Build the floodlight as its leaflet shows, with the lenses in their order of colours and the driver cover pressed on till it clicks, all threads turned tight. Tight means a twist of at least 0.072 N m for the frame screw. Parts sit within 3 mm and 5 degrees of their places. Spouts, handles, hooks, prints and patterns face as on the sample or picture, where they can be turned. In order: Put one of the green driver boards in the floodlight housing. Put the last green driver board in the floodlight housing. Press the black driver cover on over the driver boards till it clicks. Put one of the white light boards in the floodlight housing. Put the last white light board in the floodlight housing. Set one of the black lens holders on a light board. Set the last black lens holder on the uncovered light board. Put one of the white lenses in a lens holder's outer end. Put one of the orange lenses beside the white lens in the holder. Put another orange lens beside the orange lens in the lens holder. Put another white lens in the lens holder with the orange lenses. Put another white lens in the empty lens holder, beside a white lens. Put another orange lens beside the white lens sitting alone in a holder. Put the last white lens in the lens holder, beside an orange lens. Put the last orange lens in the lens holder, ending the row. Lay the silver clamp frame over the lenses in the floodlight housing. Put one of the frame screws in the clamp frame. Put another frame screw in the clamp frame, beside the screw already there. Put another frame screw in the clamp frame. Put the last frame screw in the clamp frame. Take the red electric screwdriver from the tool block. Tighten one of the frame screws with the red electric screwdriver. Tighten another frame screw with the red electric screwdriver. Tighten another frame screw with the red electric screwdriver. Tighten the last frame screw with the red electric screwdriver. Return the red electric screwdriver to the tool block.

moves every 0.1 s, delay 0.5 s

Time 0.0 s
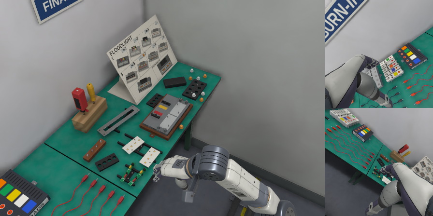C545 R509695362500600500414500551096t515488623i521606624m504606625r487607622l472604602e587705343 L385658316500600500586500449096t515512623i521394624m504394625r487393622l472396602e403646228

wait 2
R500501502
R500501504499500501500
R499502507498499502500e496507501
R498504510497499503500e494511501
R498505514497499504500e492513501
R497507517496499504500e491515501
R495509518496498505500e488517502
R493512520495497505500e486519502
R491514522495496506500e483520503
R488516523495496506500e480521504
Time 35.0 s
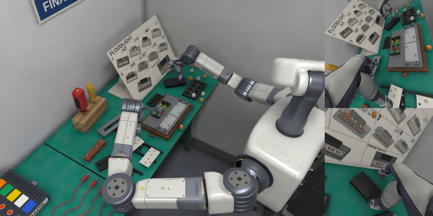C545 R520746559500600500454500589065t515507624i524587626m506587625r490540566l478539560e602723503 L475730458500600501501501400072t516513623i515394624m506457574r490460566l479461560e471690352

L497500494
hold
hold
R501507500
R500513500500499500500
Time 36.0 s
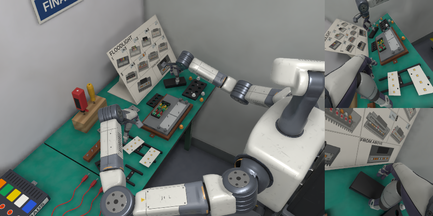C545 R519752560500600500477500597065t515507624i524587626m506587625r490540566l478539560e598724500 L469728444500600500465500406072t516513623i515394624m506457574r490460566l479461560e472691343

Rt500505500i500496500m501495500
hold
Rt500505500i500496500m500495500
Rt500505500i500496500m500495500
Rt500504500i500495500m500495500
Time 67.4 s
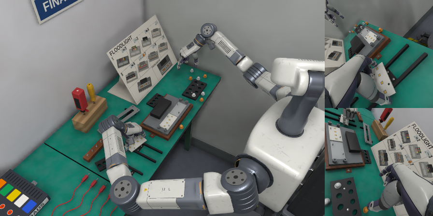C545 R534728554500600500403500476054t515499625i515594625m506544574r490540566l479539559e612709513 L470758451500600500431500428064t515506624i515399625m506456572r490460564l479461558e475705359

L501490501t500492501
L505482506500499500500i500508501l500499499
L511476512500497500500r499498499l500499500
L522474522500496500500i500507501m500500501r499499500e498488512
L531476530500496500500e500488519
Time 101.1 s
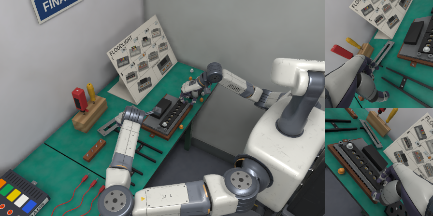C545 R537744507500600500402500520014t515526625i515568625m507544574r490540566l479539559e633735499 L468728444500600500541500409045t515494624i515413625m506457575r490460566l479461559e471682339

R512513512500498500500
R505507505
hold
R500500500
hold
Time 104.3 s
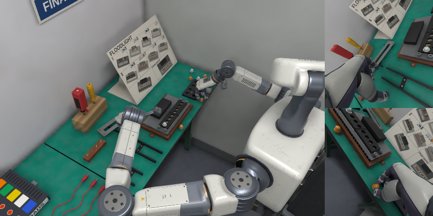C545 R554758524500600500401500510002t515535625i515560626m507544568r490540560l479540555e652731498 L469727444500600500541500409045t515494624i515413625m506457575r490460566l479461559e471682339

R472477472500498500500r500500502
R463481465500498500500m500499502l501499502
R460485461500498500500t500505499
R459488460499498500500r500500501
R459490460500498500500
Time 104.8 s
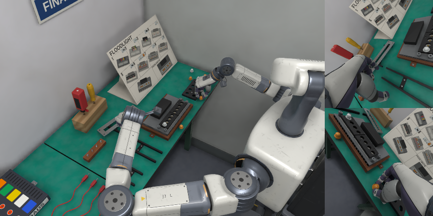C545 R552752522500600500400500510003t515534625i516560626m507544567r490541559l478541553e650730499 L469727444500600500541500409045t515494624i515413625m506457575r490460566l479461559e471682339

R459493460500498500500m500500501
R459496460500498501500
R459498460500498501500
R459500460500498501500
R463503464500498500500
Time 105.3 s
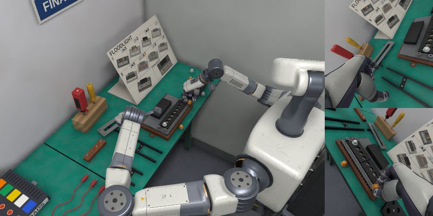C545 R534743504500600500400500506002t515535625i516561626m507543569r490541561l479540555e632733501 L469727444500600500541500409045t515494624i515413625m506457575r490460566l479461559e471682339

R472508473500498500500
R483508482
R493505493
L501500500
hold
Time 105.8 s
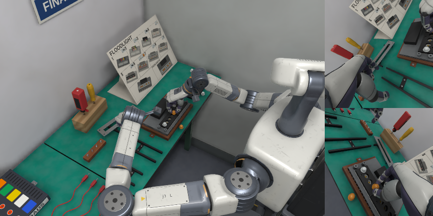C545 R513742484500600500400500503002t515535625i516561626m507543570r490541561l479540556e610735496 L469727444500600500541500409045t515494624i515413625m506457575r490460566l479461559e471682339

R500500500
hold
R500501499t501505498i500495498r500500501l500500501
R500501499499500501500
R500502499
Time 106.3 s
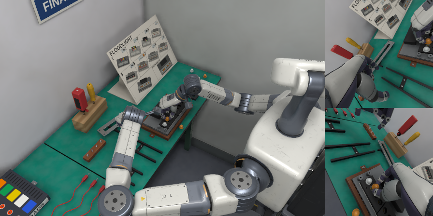C545 R507744478500600500400500502002t515535625i516561626m507543570r490541561l479540556e602736492 L469728444500600500541500409045t515494624i515413625m506457575r490460566l479461559e471682339

R500502500
R500504500t501505499
R500506501
R500508500
R500508500
R500506500
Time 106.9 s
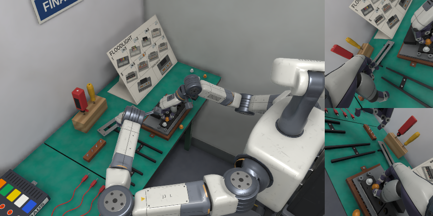C545 R507745478499600499400499502002t515534625i515561626m507543570r490541562l479540556e602736492 L469728444500600500541500409045t515494624i515413625m506457575r490460566l479461559e471682339

hold
hold
R500501500t500504499i500497499
Rt500501500i500499500
Rt500499500i500501500
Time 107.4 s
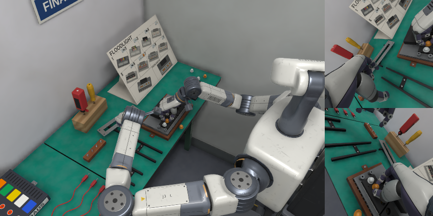C545 R507748478499600499400499501002t516534625i515560626m507543570r490541562l479540556e604738491 L469728444500600500541500409045t515494624i515413625m506457575r490460566l479461559e471682339

Rt500496500i500503500
Rt500494500i500505500
R500500500t500490500i500508500m500500502r500500502l500500501
Rt499490500l500500502
Ri499506499
Rt500496499i500500499m499500502r500499502l500500502
R500496500i500498500m499500502
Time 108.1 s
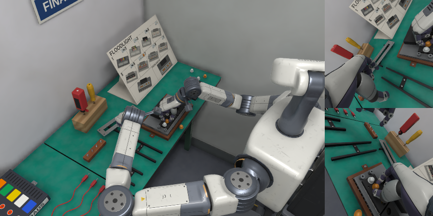C545 R507748478499600499400499502004t515534625i515562626m507543570r490541562l479540556e604738491 L469728444500600500541500409045t515494624i515413625m506457575r490460566l479461559e471682339

R500489500t500502500m499500502
R501483500501498501500t500503500
R502484500502493501500t500504501
R506488499504488501500t500502500
R511490499505484502500
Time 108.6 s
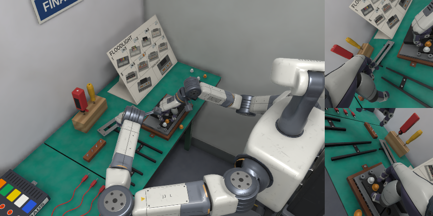C545 R507748478499600499400499502019t515523624i515570625m507543572r490541565l478539558e604738491 L469728444500600500541500409045t515494624i515413625m506457575r490460566l479461559e471682339

R516495498506482502500
R519501498506481502500
R520506497506481502500
R519509497506482502500
R517511498506481502500e521503502
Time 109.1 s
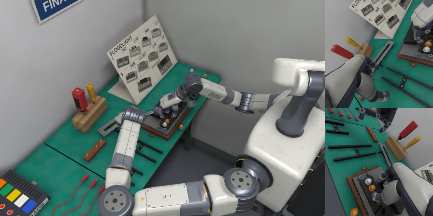C545 R508742478498600502400498493015t515526625i515568626m506543574r490540566l478539559e603735494 L469728444500600500541500409045t515494624i515413625m506457575r490460566l479461559e471682339

R517513498505481502500
R516514498505481502500
R515515498506482502500
R511514498505483502500
R508513499504486501500
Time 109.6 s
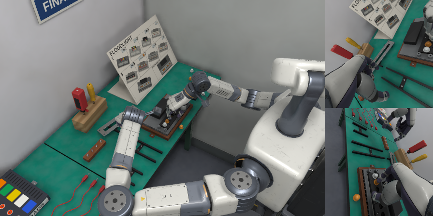C545 R517742477492599511407497462015t515526624i515568626m506543574r490540566l478539559e612734498 L469728444500600500541500409045t515494624i515413625m506457575r490460566l479461559e471682339

R504509500503491501500
hold
hold
hold
R499507499
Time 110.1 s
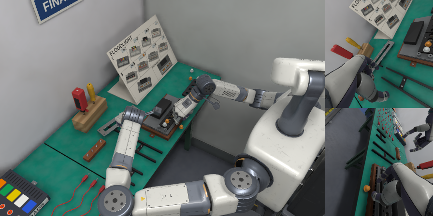C545 R524749476484597517424499435015t515526624i515568626m506543574r490540566l478539559e622734499 L469728444500600500541500409045t515494624i515413625m506457575r490460566l479461559e471682339

R499514499500500499500
R500517499
R500513500
R500508500
hold
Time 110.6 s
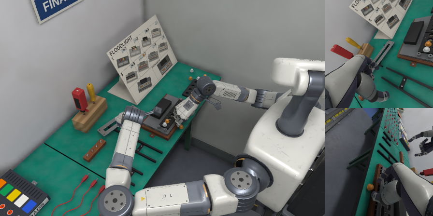C545 R525752476481597518430500429015t515526624i515568626m506543574r490540566l478539559e623734499 L469728444500600500541500409045t515494624i515413625m506457575r490460566l479461559e471682339

hold
Rt500504500i500494500
hold
Rt500504500i500494500
Rt500504500i500494500
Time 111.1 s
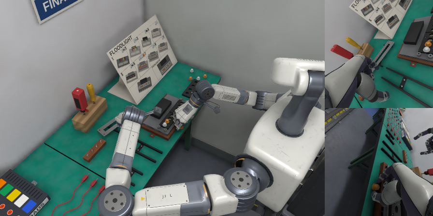C545 R525758476482597518430500429015t515526624i515568626m506543574r490540566l478539559e624736498 L469728444500600500541500409045t515494624i515413625m506457575r490460566l479461559e471682339

Ri500494500
Rt500503500i501494500
Rt500501500i501497499
Rt500505498i501493497m500500499r500500499l501500499
Rt501507498i501493497m501500497r500500497l501500497
Rt501509498i501493498
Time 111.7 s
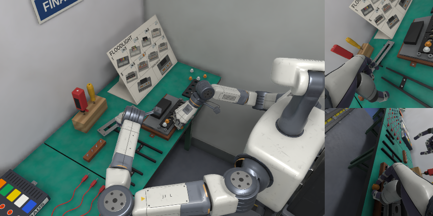C545 R525758476482597518430500429006t515531624i516561626m506543574r490540566l478539559e624736498 L469728444500600500541500409045t515494624i515413625m506457575r490460566l479461559e471682339

Rm500500497r500500497
Rt501507499i501495499m500500497r500500497l500500498
Rt500504499i500496499m500500497l500500498
Rm500500497r499501498l500501498
R500499500
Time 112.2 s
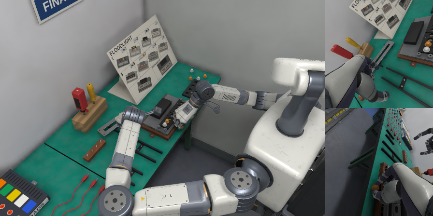C545 R525758476482597518430500429004t515531624i516557625m506543572r490540564l479540558e624736498 L469728444500600500541500409045t515494624i515413625m506457575r490460566l479461559e471682339

R500494500t501504499
R500489500500502500500
R499486501500506500500
R497483501500510500500m500500501r500500501l500500501
R495479502500515500500t500503499i500497499
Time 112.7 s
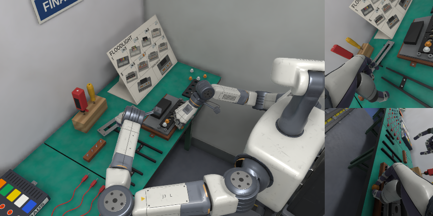C545 R525758476482597518430500429004t515532624i516558626m507544568r490540560l479540555e624736498 L469728444500600500541500409045t515494624i515413625m506457575r490460566l479461559e471682339

R492477503500517501500m500500502
R488478505500518500500r500500501l501499501
R484481507500518500500
R481486509500518500500
R479492509500518500500
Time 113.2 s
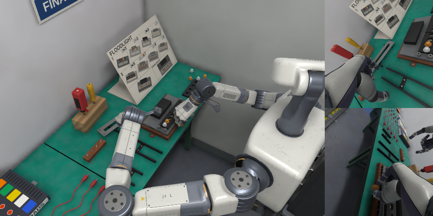C545 R524752476484597519425500434004t516532624i516558626m506544567r490541560l478541554e623735498 L469728444500600500541500409045t515494624i515413625m506457575r490460566l479461559e471682339

R477497510500518500500
R480503509501516500500
R487508506501513500500
R494508503501508501500
hold
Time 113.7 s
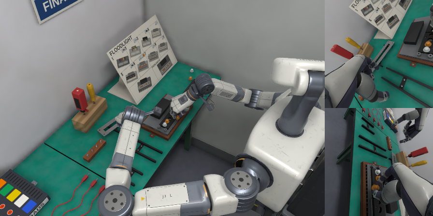C545 R518743479490597523409500460004t515531624i516558626m506544569r490541562l479540556e614734498 L469728444500600500541500409045t515494624i515413625m506457575r490460566l479461559e471682339

hold
R500500500500500500500
hold
hold
R498501499499500500500
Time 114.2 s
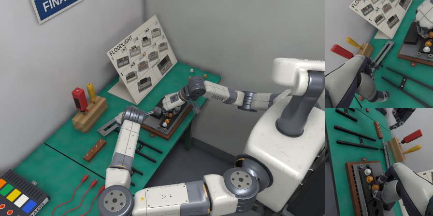C545 R511744483496597525401500483004t515531624i516558626m506544569r490541562l479540556e606735495 L469728444500600500541500409045t515494624i515413625m506457575r490460566l479461559e471682339

R497502498498500500500
R497503498
R499503499
R500504500
R500506501
R500508501
R500508500
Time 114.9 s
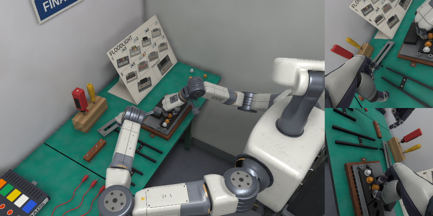C545 R510745482496597524401500484004t515531624i516558626m506544569r490541562l479540556e606735494 L469728444500600500541500409045t515494624i515413625m506457575r490460566l479461559e471682339

R500506500
hold
hold
hold
R501502500t500502500i500499500
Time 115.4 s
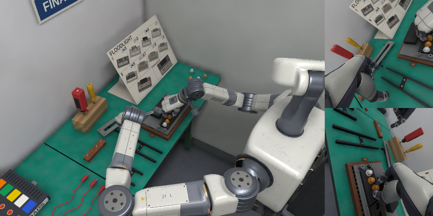C545 R509748482496597524401500484004t515531624i516558626m506544569r490541562l479540556e607736494 L469728444500600500541500409045t515494624i515413625m506457575r490460566l479461559e471682339

R501503500t500501500i500501500
R500502500t500498500i500502500
Rt500495500i499504500
Rt500492500i499509500m500500501r500500501l500500501
Rt500492500i499511500m500500502r500500502l500500502
Rt500492500i499511500m500500502
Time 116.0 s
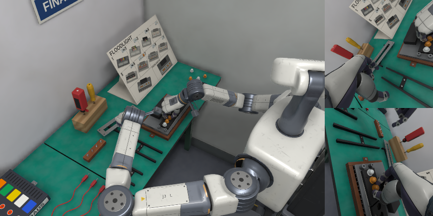C545 R510748482495597524401499484004t515531624i516558626m506544569r490541562l479540556e607736493 L469728444500600500541500409045t515494624i515413625m506457575r490460566l479461559e471682339

Ri500508500m500500502r500500502l500500502
Rt501496500m500500502r500500502
R500497500t501504500i500498500m500500502
R501489500t501505500i500496500m499500500r500500499l501500500
R504485507499502500500m500500499l501500499
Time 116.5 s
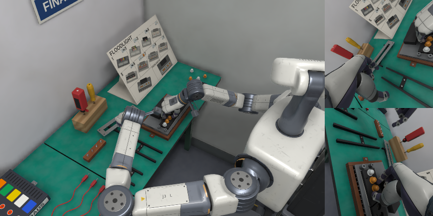C545 R509748482495597524401499484015t515525624i515566625m507544571r490540563l478540557e607737493 L469728444500600500541500409045t515494624i515413625m506457575r490460566l479461559e471682339

R509488519498505500500t500503500m500500498r500500498l501500498
R517495534497508500500t500498500i500501500m500500502r500500502l500499501
R523498545496511501500t500501500i500498500m500500501r500500501l500500501
R527500552496513501500t500498500i500501500m500500503r500500502l500500502
R528501554496513501500t500502500i500497500m500501500r500501500l501500500
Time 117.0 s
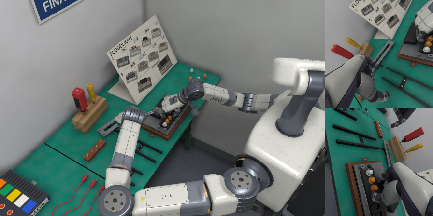C545 R510746482496597524401499484015t515526624i515569625m506544573r490540564l479540559e606736494 L469728444500600500541500409045t515494624i515413625m506457575r490460566l479461559e471682339

R527502554496513501500m500500499r500500499l500500499
R527502554496513501500m500500497r500500498l500500498
R528503554496513501500t500499500i500501500m500500501r500499501l500500501
R528503553496513501500r500500502
R527504553496513501500
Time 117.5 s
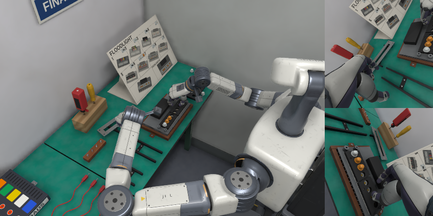C545 R520744502498598519400498501014t515526624i515568625m506543574r490540565l479539559e616734499 L469727444500600500541500409045t515494624i515413625m506457575r490460566l479461559e471682339

R527504554496513500500
R527505554496513500500
R528505553496513501500
R528507553496513501500
R528508554496513501500
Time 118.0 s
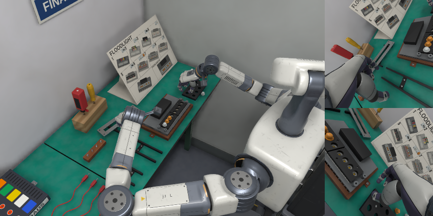C545 R534745531500599510403497526014t515526624i515567625m506544574r490540566l479539560e631730503 L469728444500600500541500409045t515494624i515413625m506457575r490460566l479461559e471682339

R524509548497512501500
R519510538498510501500
R512509523499507500500
hold
R501501502
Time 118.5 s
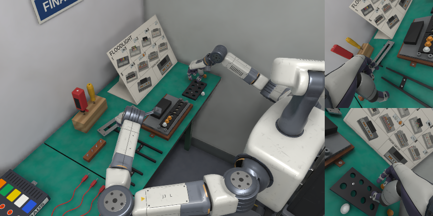C545 R548748558500600502411499546014t515526624i515567625m506544574r490540566l479539560e636726506 L469727444500600500541500409045t515494624i515413625m506457575r490460566l479461559e471682339

R500500500500500500500
hold
R500500500
R499501499
R499506499
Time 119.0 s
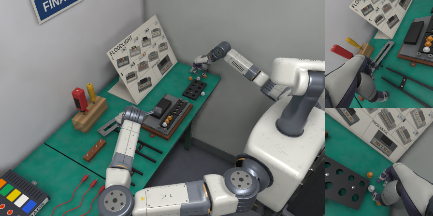C545 R553752569500600500417500555014t515526624i515567625m506544574r490540566l479539560e636724507 L469728444500600500541500409045t515494624i515413625m506457575r490460566l479461559e471682339

R499513499500499500500
R499515500
R500513500
R500508500
hold
